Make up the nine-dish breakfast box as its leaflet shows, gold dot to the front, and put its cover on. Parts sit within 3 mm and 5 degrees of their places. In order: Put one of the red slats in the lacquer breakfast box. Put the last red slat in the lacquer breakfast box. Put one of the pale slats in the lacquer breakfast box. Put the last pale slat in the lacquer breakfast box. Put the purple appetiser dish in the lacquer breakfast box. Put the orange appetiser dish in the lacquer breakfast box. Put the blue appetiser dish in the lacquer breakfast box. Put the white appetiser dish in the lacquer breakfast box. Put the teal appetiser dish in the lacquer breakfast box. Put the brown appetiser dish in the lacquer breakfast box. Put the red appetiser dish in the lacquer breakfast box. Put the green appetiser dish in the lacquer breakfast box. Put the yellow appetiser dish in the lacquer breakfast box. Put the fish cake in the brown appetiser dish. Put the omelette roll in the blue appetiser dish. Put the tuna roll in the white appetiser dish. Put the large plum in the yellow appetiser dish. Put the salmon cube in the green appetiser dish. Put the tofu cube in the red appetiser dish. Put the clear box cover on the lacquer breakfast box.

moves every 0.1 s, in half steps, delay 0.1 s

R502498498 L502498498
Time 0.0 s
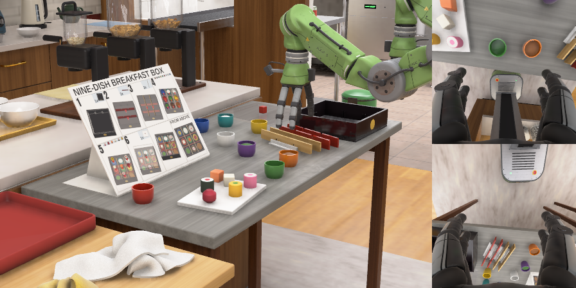C516 R629608748500600500456500410126t518426647i518574647m482574647r482426647e693573714 L552620716500600500544500590126t518574647i518426647m482426647r482574647e604585666

L497496488500494500500
L491492472500482498500
L483488449500466496500
L474482427498452496500
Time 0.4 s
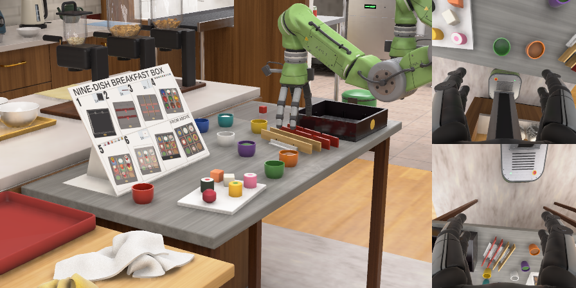C516 R629608748500600500456500410126t518426647i518574647m482574647r482426647e693573714 L550619711501600500532499595126t518574647i518426647m482426647r482574647e603583663

L465478406498440494500
L460474390498428492500
L458472382500420492500
L462470378500416492500
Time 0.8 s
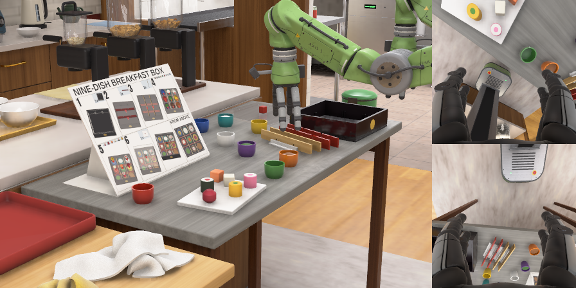C516 R629608748500600500456500410126t518426647i518574647m482574647r482426647e693573714 L543614692506600501489499599126t518574647i518426647m482426647r482574647e602578655

L468470378500414492500
L474470381502414492500
L480468381504412492500
L482468381504412494500
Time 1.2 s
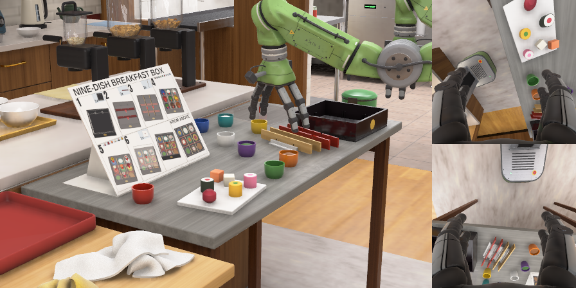C516 R629608748500600500456500410126t518426647i518574647m482574647r482426647e693573714 L536608667509599509432499573126t518574647i518426647m482426647r482574647e601571643

L486470381506412494500
L490470381506414496500
L492470381506414498500
R502500500 L496468382508412498500
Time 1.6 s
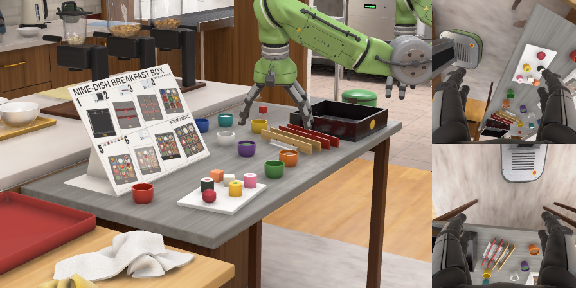C516 R629608748500600500456500410126t518426647i518574647m482574647r482426647e693573714 L532602641503598519401500517126t518574647i518426647m482426647r482574647e603567631

L502468382508412500500
L506468378506414502500
L512472376506416502500
L517472375506418504500e520502463
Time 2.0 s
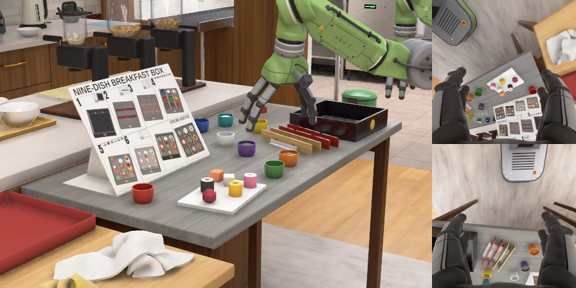C516 R629608748500600500456500410126t518426647i518574647m482574647r482426647e693573714 L532595616488597522412500453126t518574647i518426647m482426647r482574647e606567622

L522472377504420504500e522500465
L528470379504420504500e522502467
L538472382502422506500e526504471
L548472384502426506500
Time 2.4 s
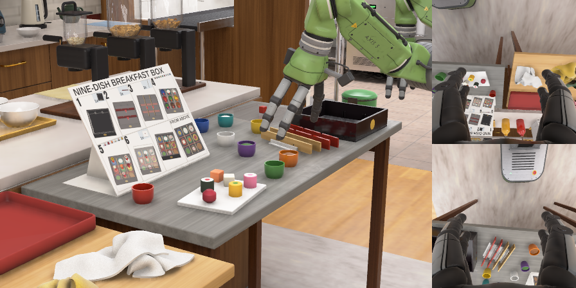C516 R629608748500600500456500410126t518426647i518574647m482574647r482426647e693573714 L536589589473595515453501412126t518574647i518426647m482426647r482574647e610568614

L554474389500430506500
L556476391500432506500
L553478403498438506500e517502479
L546482416498448504500e517496483
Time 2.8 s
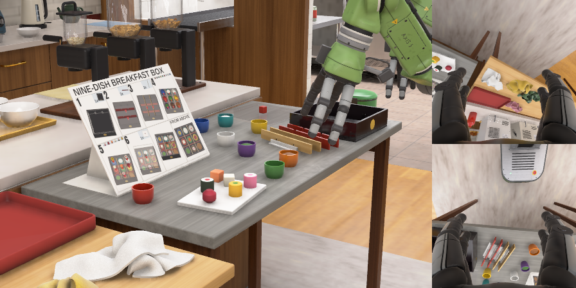C516 R629608748500600500456500410126t518426647i518574647m482574647r482426647e693573714 L548584562464593498508501400126t518574647i518426647m482426647r482574647e616570606

L535486438498460502500e509498484
L522490459498472502500
L513492479498484502500
L506496492
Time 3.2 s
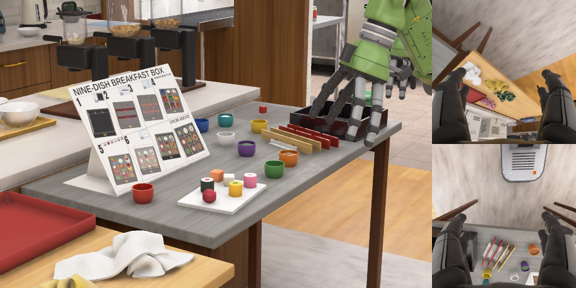C516 R629608748500600500456500410126t518426647i518574647m482574647r482426647e693573714 L553582552464593490530501405126t518574647i518426647m482426647r482574647e617570604

hold
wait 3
L504498502
hold
hold
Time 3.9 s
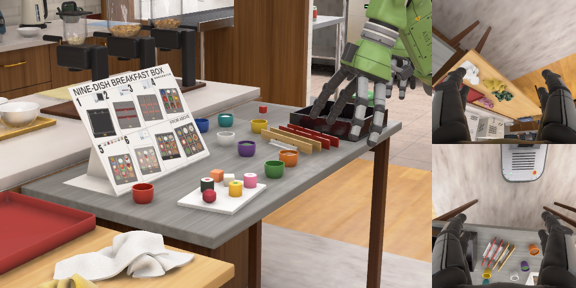C516 R629608748500600500456500410126t518426647i518574647m482574647r482426647e693573714 L554581551464593489531500405126t518574647i518426647m482426647r482574647e617570604

L502498502
B503502499
B513506495
B525511491
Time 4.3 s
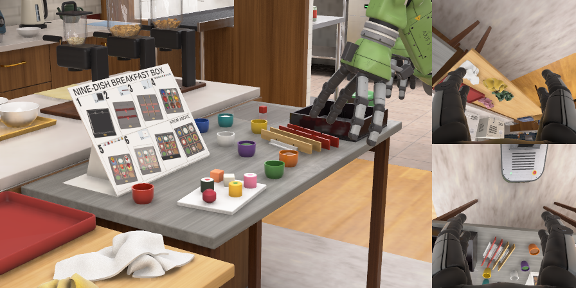C516 R629608748500600500456500410126t518426647i518574647m482574647r482426647e692573714 L553581552464593489530500405126t518574647i518426647m482426647r482574647e617570604

B537516486
B546520483
B553523481
B555524480
